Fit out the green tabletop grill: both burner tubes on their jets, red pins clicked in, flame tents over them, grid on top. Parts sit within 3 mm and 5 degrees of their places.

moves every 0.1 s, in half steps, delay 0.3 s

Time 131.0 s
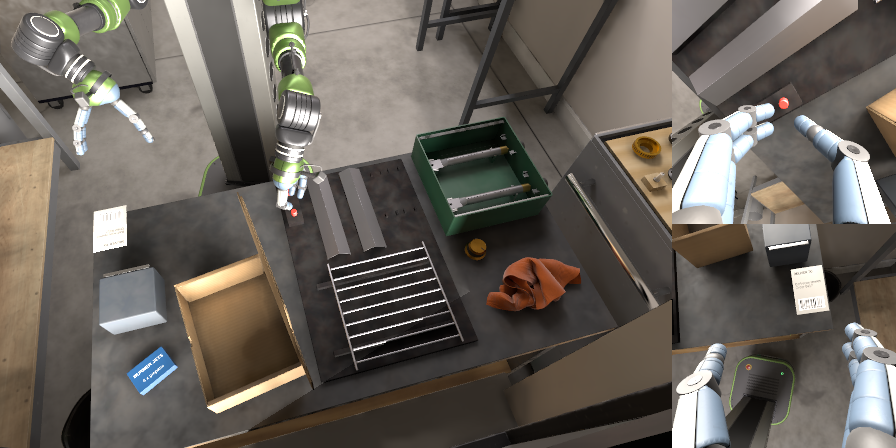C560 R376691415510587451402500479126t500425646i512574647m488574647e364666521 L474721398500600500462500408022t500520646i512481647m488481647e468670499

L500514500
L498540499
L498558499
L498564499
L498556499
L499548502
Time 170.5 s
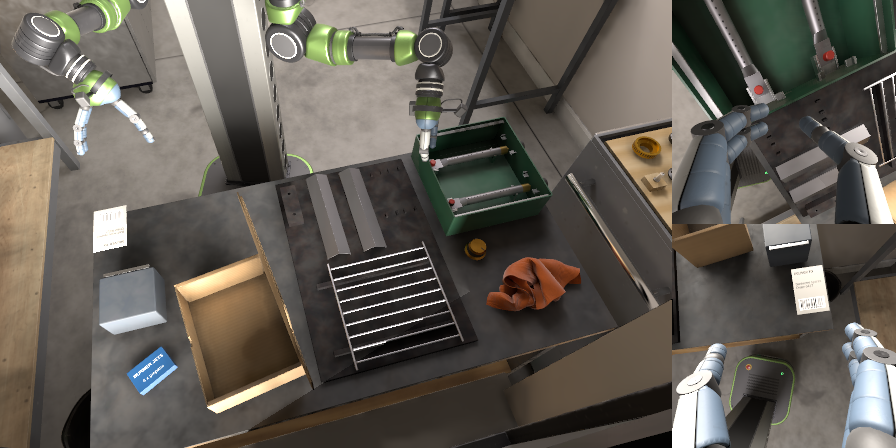C560 R376691415510587451402500479126t500425646i512574647m488574647e364666521 L555711427514597481471486405034t500526645i512475647m488475646e473671483

L447504477477540482500
L443512476478540484500
L441516475478540486500
L441518475480540487500
L441518475478540486500
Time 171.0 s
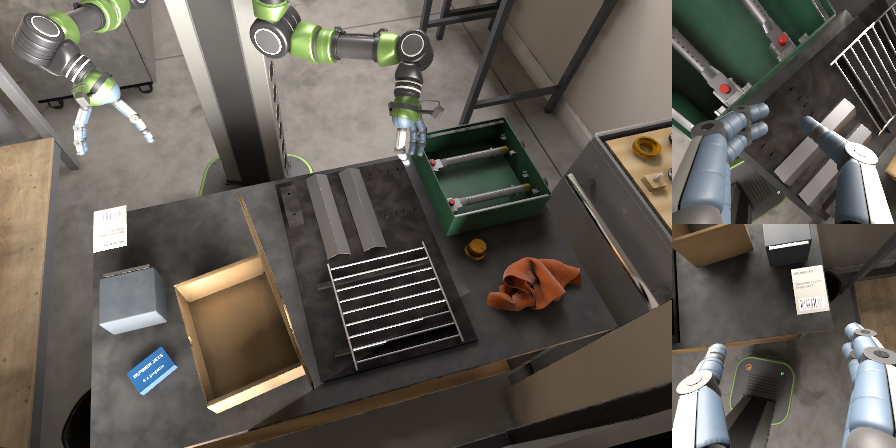C560 R376691415510587451402500479126t500425646i512574647m488574647e364666521 L545710421520590461445477420034t500526645i512475647m488475646e464671486

L442520473480540487500
L439522474480542487500
L444520474479542489500
L443522476479542489500
L447522475479542489500
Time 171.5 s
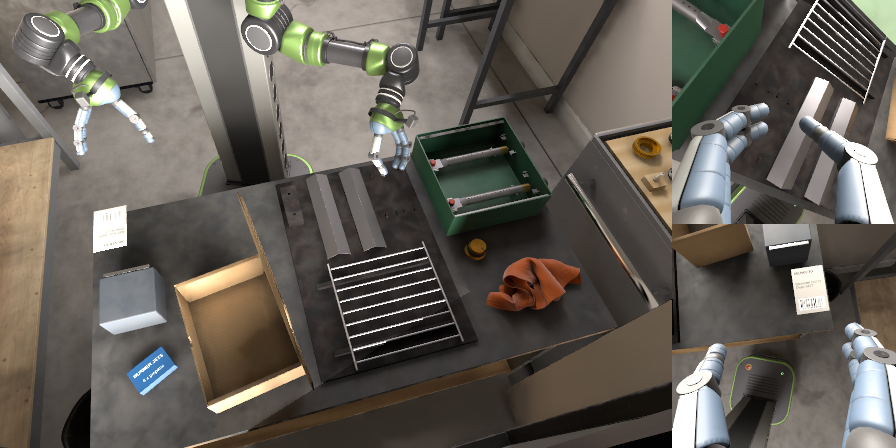C560 R376691415510587451402500479126t500425646i512574647m488574647e364666521 L533714415515581443422474443034t500526645i512475647m488475646e458670489

L449522476481542490500
L457520479482538492500
L463516484485532494500
L476510490491520496500
hold
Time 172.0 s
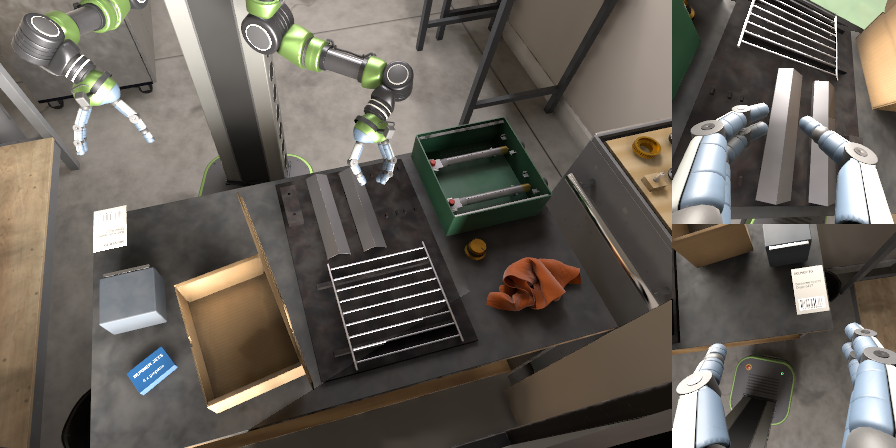C560 R376691415510587451402500479126t500425646i512574647m488574647e364666521 L521719410502571429407475473034t500526645i512475647m488475646e459670489

hold
hold
hold
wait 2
L499500502
hold
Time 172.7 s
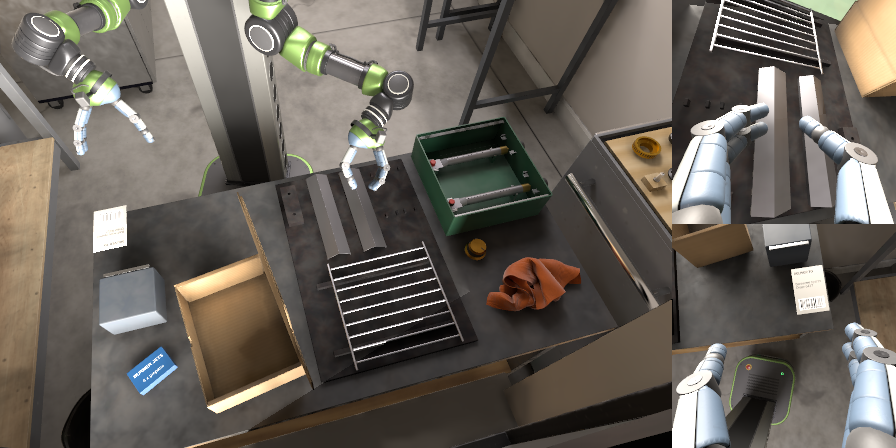C560 R376691415510587451402500479126t500425646i512574647m488574647e364666521 L517720408495567426404476485034t500526645i512475647m488475646e461671488

hold
L501504498512500498500t500509500i500491500m500491500
L500510496525500498500t500515500i500485500m500485500
L499514491538500497500
L500518489545500495500
L498518488550500495500
L498520488550500495500
L498520488550500495500
L498520488550500495500
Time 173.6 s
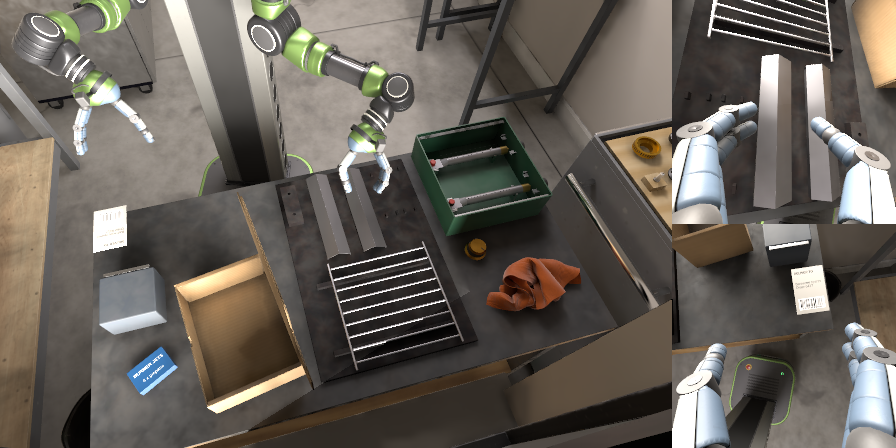C560 R376691415510587451402500479126t500425646i512574647m488574647e364666521 L517723407496579439404480481061t500540645i512462647m488461646e463671488

L498520488550500495500
L498520488550500495500
L498522488547500496500
L498522488545500497500
L499530493534500497500
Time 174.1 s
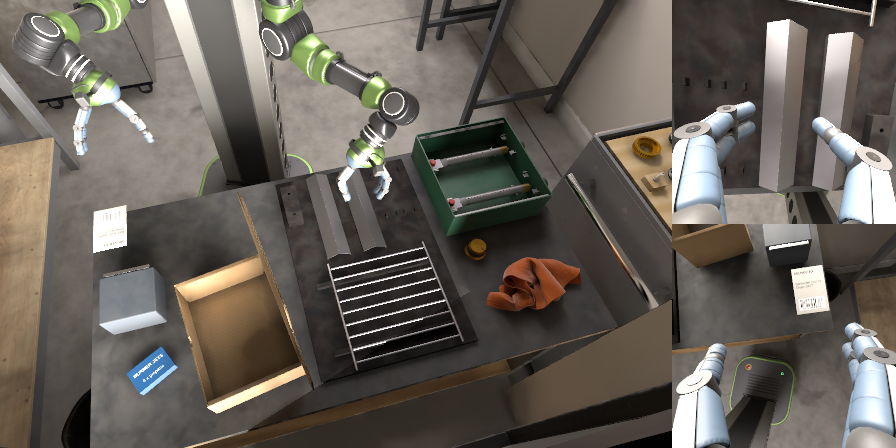C560 R376691415510587451402500479126t500425646i512574647m488574647e364666521 L517728405499596471403492476063t500541645i512461647m488460646e471671483

L498538495520500498500
L498544499510500498500
L499544502
L499530502
hold
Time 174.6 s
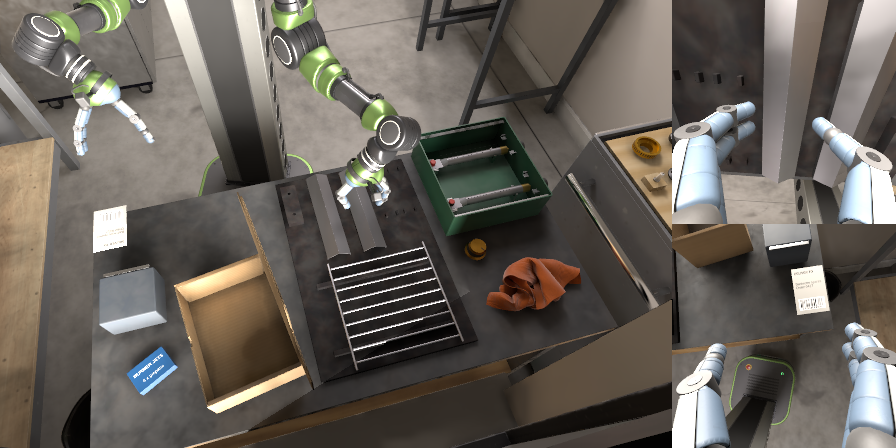C560 R376691415510587451402500479126t500425646i512574647m488574647e364666521 L517735403502600500403501475063t500541645i512461647m488460646e478670474

hold
hold
L499502502500500500500t500501501
L499504502
hold
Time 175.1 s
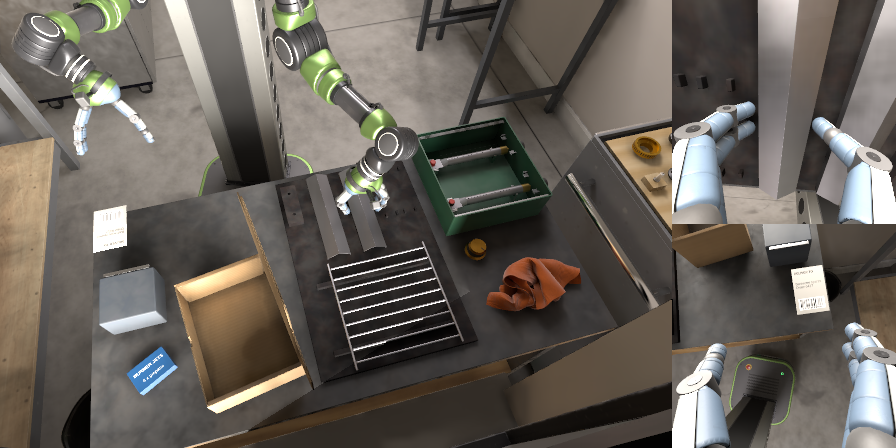C560 R376691415510587451402500479126t500425646i512574647m488574647e364666521 L517740403502600500403502475063t500541645i512461647m488460646e479670473

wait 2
Lt500495500i500505500m500505500
hold
Li500505500
Lt500495500i500505500m500505500
Lt500495500i500505500m500505500
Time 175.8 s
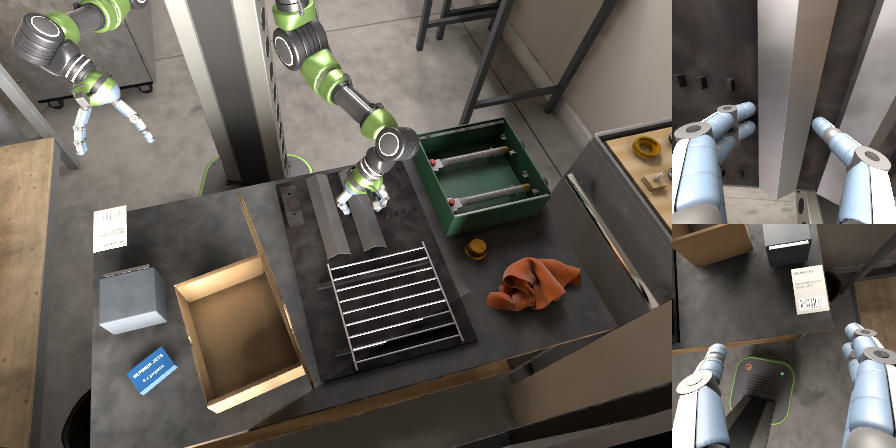C560 R376691415510587451402500479126t500425646i512574647m488574647e364666521 L517740403501600500403501475061t500540646i512462647m488462646e479670473

Lt500499500m500505500
Lt500496500i500502500m500501500
Lt500493499i500503499m500503499
Lt500490499i500505499m500504499
Lt500489499
Li500506499m500505500
hold
Lm500506499
Lt500489499
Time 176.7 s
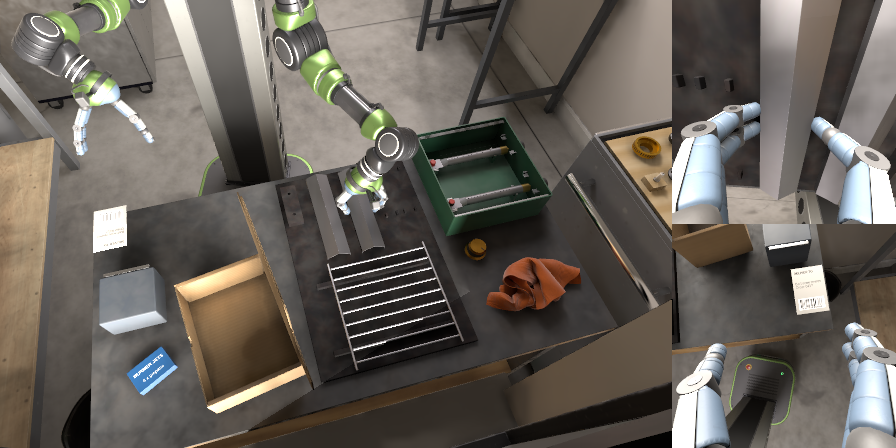C560 R376691415511587451402500479126t500425646i512574647m488574647e364666521 L517740403501600500403501475054t500538645i512467647m488467646e479670473

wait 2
L501480503
L506456502501498498500
L520434500499488497500
L536426498499474497500
L551424498498462499500
L559426499498456499500
L565426500498452499500t500491499i500508499m500507499
L568430503498452499500
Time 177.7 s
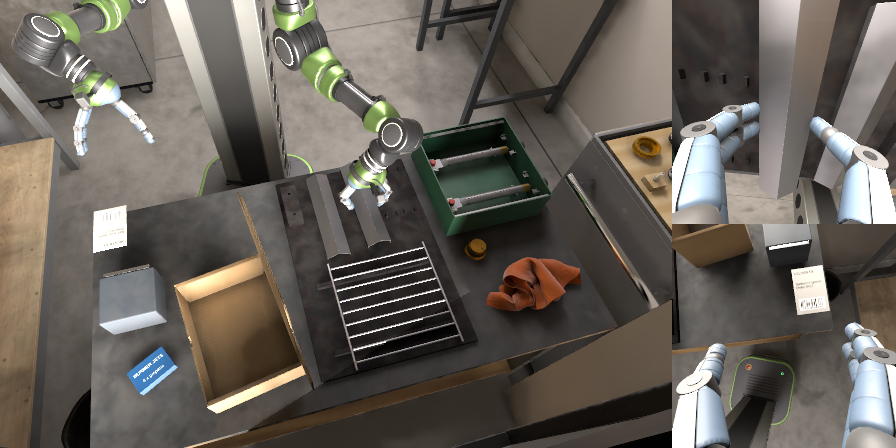C560 R376691415510587451402500479126t500425646i512574647m488574647e364666521 L520732403502600500405502470053t500537645i512467647m488466646e479670474

L572434505498452499500
L574438505498452499500
L578448505498452499500
L583458505498452499500
L586468506498452499500
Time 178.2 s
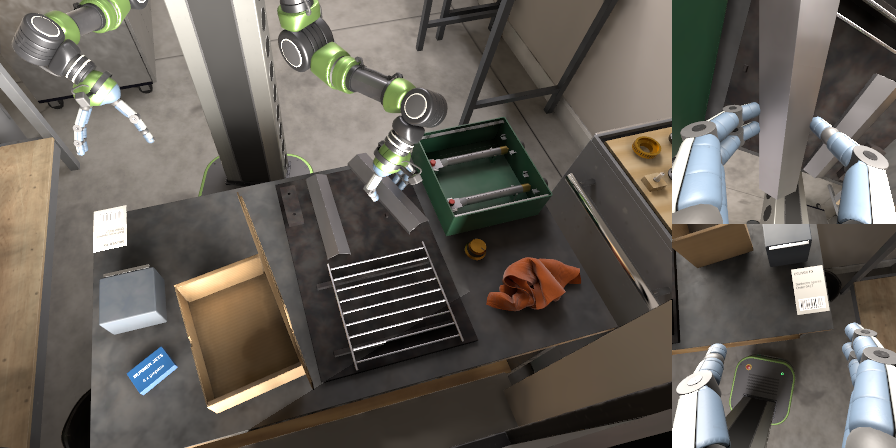C560 R376691415510587451402500479126t500425646i512574647m488574647e364666521 L533717403502600500420502440053t500537645i512467647m488466646e483670472

L588476507500452500500
L590482508499452502500
L589488510499452502500
L591492511500450500500
L590496508500450500500
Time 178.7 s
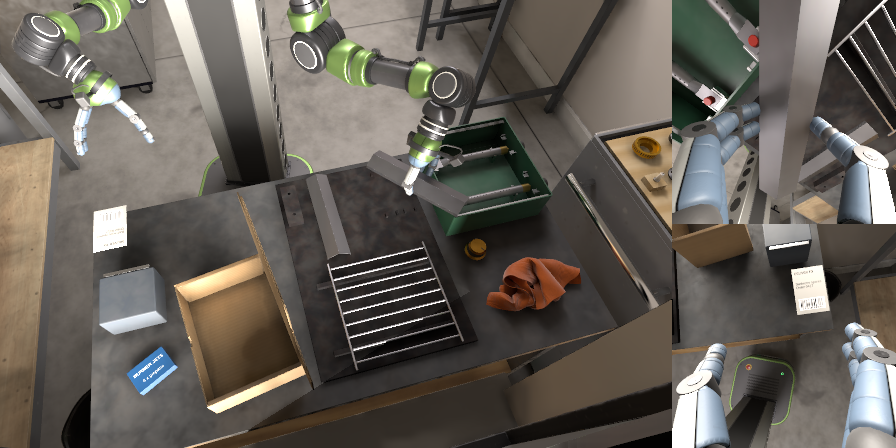C560 R376691415510587451402500479126t500425646i512574647m488574647e364666521 L550709404502600500445501417053t500537645i512467647m488467646e490668469

L590500508500452500500
L590502508500452500500
L591504511500452500500
L591502511500452500500
L590502512500452500500
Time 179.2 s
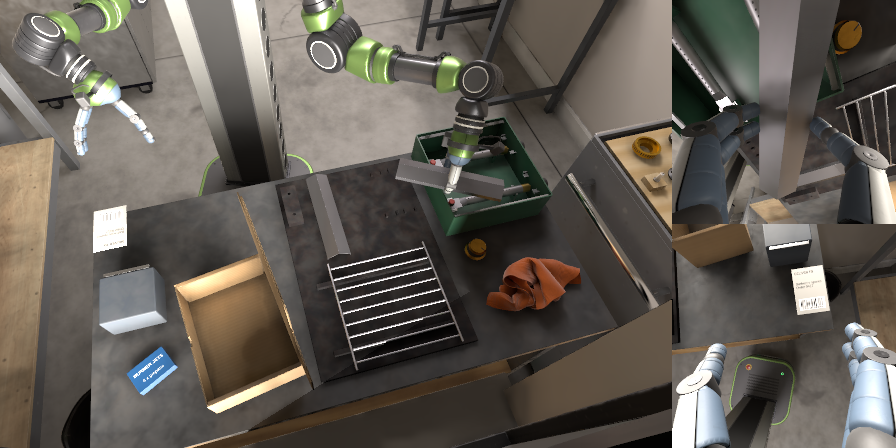C560 R376691415510587451402500479126t500425646i512574647m488574647e364666521 L569708405500600500477501403053t500537645i512467647m488467646e500664466

L588502514498452499500
L576510515499460497500
L560516513499468497500
L535516510
L517508505499490497500
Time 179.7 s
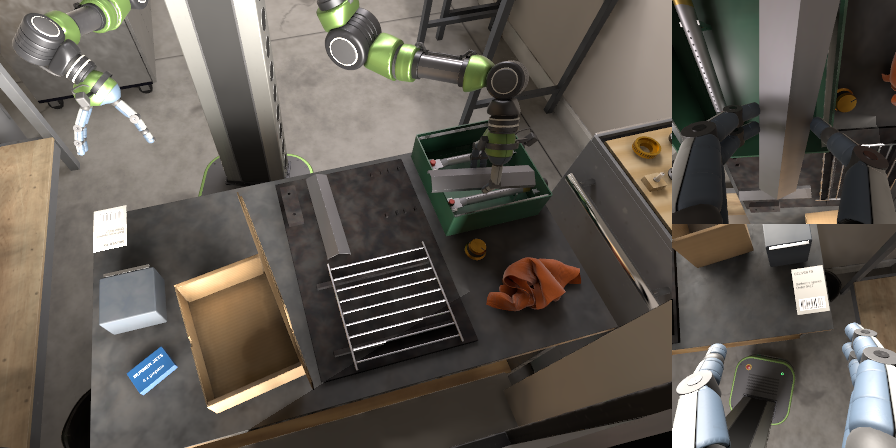C560 R376691415510587451402500479126t500425646i512574647m488574647e364666521 L589710407499600501511501401053t500537645i512467647m488466646e510660463

hold
hold
hold
hold
hold
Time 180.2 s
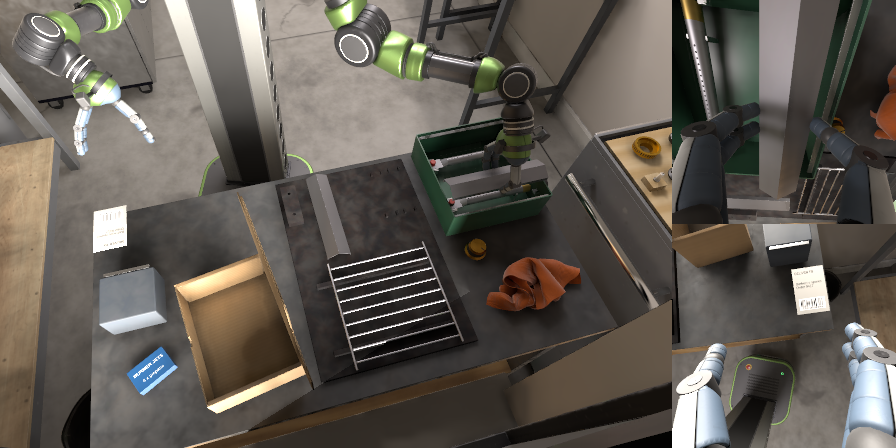C560 R376691415510587451402500479126t500425646i512574647m488574647e364666521 L597713408500600500526500403053t500537645i512467647m488466646e514657463

L497496503
L495494502
hold
hold
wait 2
L498510504502500501500
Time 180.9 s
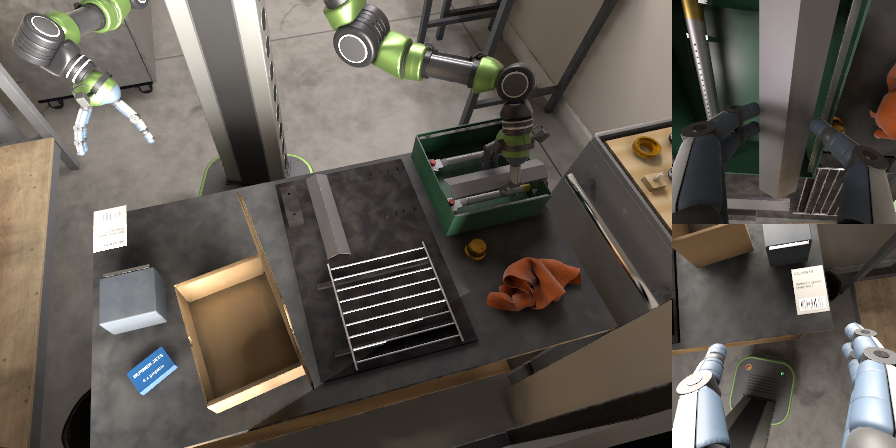C560 R376691415510587451402500479126t500425646i512574647m488574647e364666521 L596712408500600500526500403053t500537645i512467647m488466646e514658463

L498522506
L498534506
L497536503
L497542503
L497546501
L499544502
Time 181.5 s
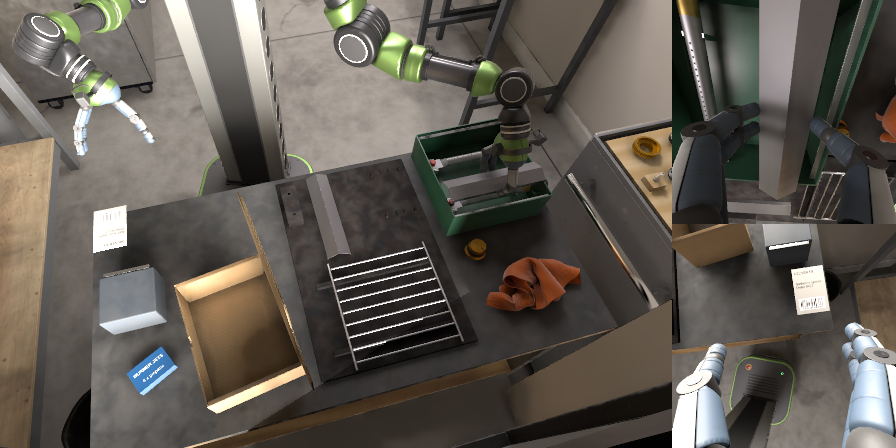C560 R376691415510587451402500479126t500425646i512574647m488574647e364666521 L596717409500600501526501403053t500537645i512467647m488466646e514657463

L499534502
L499518502
hold
hold
hold
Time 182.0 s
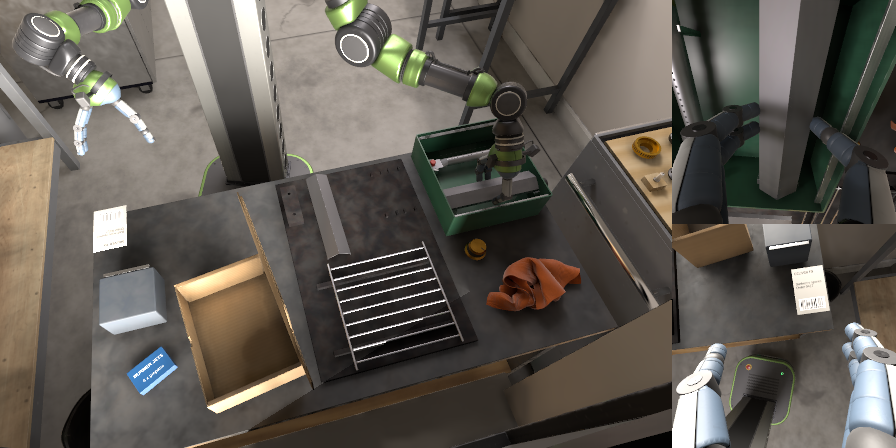C560 R376691415510587451402500479126t500425646i512574647m488574647e364666521 L596726408500600501526501403053t500537645i512467647m488467646e515657462

L497500503t500495499i500504499m500504499
Lt500501500i500501500m500501500
Lt500502500i500498500m500498500
L499498502t500503500i500497500m500497500
Lt500503500i500495500m500495500
Lt500503500
Lt500501500i500495500m500496500
Lt500501500
L497496501
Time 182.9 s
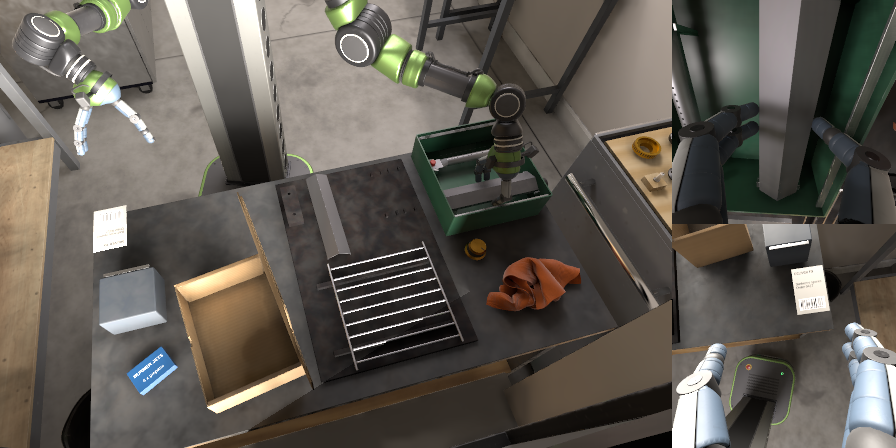C560 R376691415510587451402500479126t500425646i512574647m488574647e364666521 L596726409500600501526501403059t500540645i512464647m488464646e515657462

L497494501t500501500
L497474501
L497440501
L487422499500506496500
L466426492499516487500
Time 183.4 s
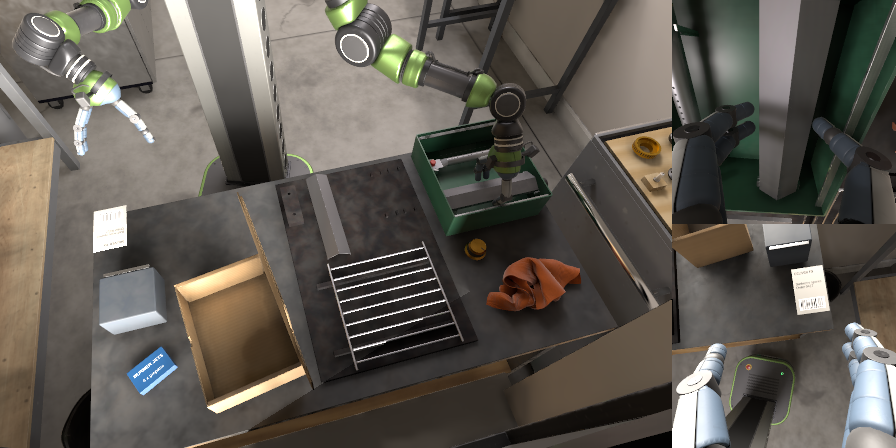C560 R376691415510587451402500479126t500425646i512574647m488574647e364666521 L596726409500600501526501403064t500541645i512460647m488460646e515657462

L443446486498526480500
L425462481498534475500
L417472480497538472500
L412476482497538471500
L409478483495538470500
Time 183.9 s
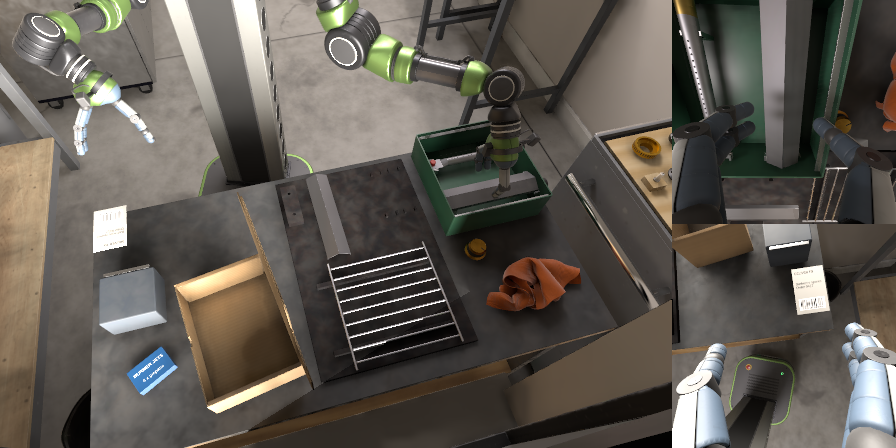C560 R376691415510587451402500479126t500425646i512574647m488574647e364666521 L591713407508600500517498401065t500542645i512459647m488460646e509660464

L406480486497538471500
L400486484497540471500
L399492483499540471500
L393500480498540473500
L392508478500540474500
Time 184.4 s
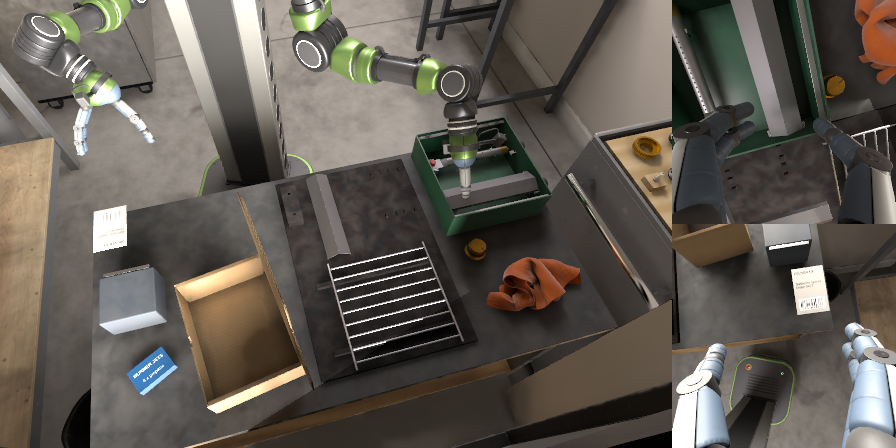C560 R376691415510587451402500479126t500425646i512574647m488574647e364666521 L574709403528596493489496401065t500542645i512459647m488460646e491668471

L388516476502540475500
L387518474505542474500
L385518475507542475500
L385518475508542475500
L384518477511540474500
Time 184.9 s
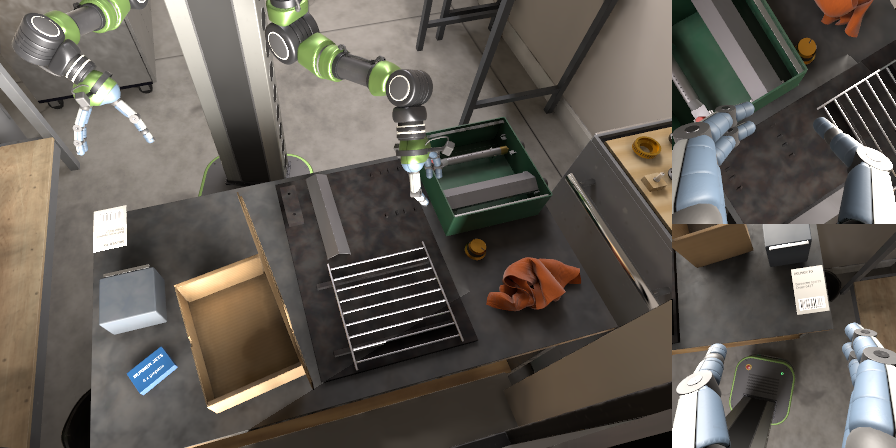C560 R376691415510587451402500479126t500425646i512574647m488574647e364666521 L552710398543589483461501408065t500542645i512459647m488460646e474671480

L381516478511538474500
L380518481514538473500
L380518486515538474500
L380520496515538474500
L383520509511538474500
